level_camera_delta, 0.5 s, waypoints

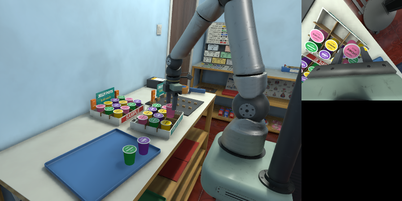R 117 365 909, 1 100 0, 36 -1 -93, 53. Base. Camera 1262, 1 35 94, 100 -4 0

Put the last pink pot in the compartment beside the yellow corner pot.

R500523500500499500487 B500500500
